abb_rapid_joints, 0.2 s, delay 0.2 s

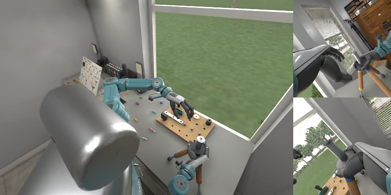R joints 50 4 -83 97 150 41 -18, 421 228 233, 8 99 -9, 100 -9 -3, 34, tips 15 21 123, 23 74 124, 6 68 124. L joints 120 113 -113 125 141 -40 -53, 368 326 327, 34 -52 -78, -62 51 -60, 59, tips 15 -10 124, 24 -84 125, 6 -84 125. Torso joints 343. Base. Camera 215 -142 863, -4 76 -65, 100 0 -6
T_ROB_R: MoveAbsJ [49.6,4.3,-83.5,97.4,149.9,41.1,-17.9], vmax, fine, tool0;
T_ROB_R: g_MoveTo 34.4;
T_ROB_R: Set_thumb [15.3,21.3,123.1];
T_ROB_R: Set_index [23.3,74.0,124.0];
T_ROB_R: Set_middle [6.3,67.6,123.9];
T_ROB_L: MoveAbsJ [119.7,113.5,-112.5,125.4,140.9,-40.2,-52.9], vmax, fine, tool0;
T_ROB_L: g_MoveTo 59.4;
T_ROB_L: Set_thumb [15.3,-9.6,124.3];
T_ROB_L: Set_index [23.6,-83.9,125.3];
T_ROB_L: Set_middle [6.4,-84.1,124.9];
Set_torso [343.0];
Set_base [0.0,0.0,0.0];

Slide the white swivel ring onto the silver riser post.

T_ROB_R: MoveAbsJ [49.5,4.3,-83.5,97.1,149.4,40.8,-17.9], vmax, fine, tool0;
T_ROB_R: g_MoveTo 19.9;
T_ROB_R: Set_thumb [13.3,38.3,120.1];
T_ROB_R: Set_index [22.5,63.0,122.2];
T_ROB_R: Set_middle [6.5,59.7,121.0];
T_ROB_L: MoveAbsJ [98.0,108.2,-100.8,115.3,124.4,-28.6,-15.0], vmax, fine, tool0;
T_ROB_L: g_MoveTo 60.0;
T_ROB_L: Set_thumb [15.4,-9.2,124.3];
T_ROB_L: Set_index [23.6,-84.1,125.3];
T_ROB_L: Set_middle [6.3,-84.3,125.0];
Set_base [-0.2,0.2,0.0];
